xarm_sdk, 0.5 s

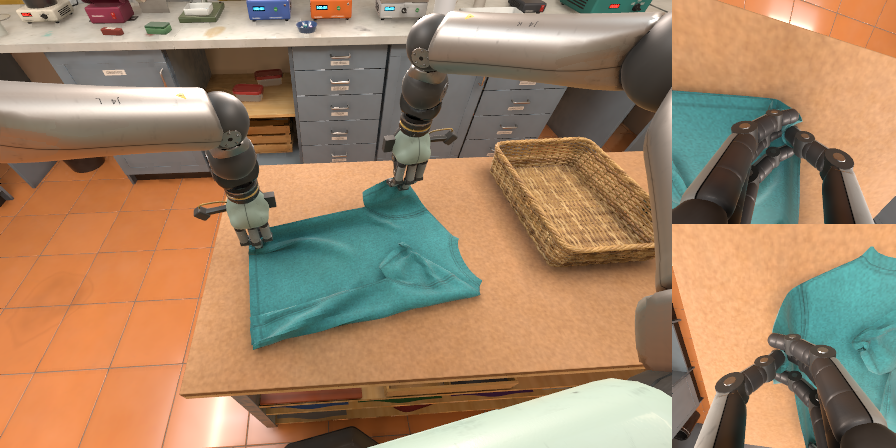R 626 -292 98, 7 0 -100, -100 1 -7, 0, tips 0 -8 144, 23 -8 143, 0 8 150, -23 -8 143. L 579 50 44, 6 0 -100, 100 -1 6, 0, tips 0 10 144, 23 6 144, 0 -7 149, -23 7 143. Base. Camera 132 -19 587, 63 -15 -76, -23 -97 0
right.set_servo_cartesian([626.3, -291.5, 98.5, -176.0, -0.2, -90.7])
right.set_gripper_position(0)
right.move_thumb(0.0, -7.9, 143.9)
right.move_index(23.0, -7.8, 142.8)
right.move_middle(0.0, 8.5, 149.6)
right.move_ring(-23.0, -7.8, 142.9)
left.set_servo_cartesian([579.3, 49.6, 43.7, 176.6, 0.0, 89.2])
left.set_gripper_position(0)
left.move_thumb(0.0, 9.5, 144.4)
left.move_index(23.0, 6.3, 143.8)
left.move_middle(0.0, -7.3, 149.1)
left.move_ring(-23.0, 7.5, 143.1)
base.move(0.0, 0.0, 0.0)

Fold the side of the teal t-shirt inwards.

right.set_servo_cartesian([627.4, -291.4, 99.5, -176.0, -0.1, -90.7])
right.move_thumb(0.0, 6.1, 136.7)
right.move_index(23.0, -8.1, 142.6)
right.move_middle(0.0, -8.3, 142.3)
right.move_ring(-23.0, -7.4, 143.3)
left.set_servo_cartesian([579.1, 49.7, 43.8, 176.5, -0.1, 89.2])
left.move_thumb(0.0, -5.2, 137.2)
left.move_index(23.0, 8.8, 142.7)
left.move_middle(0.0, 8.7, 142.6)
left.move_ring(-23.0, 8.3, 142.7)
base.move(0.1, 0.0, 0.0)
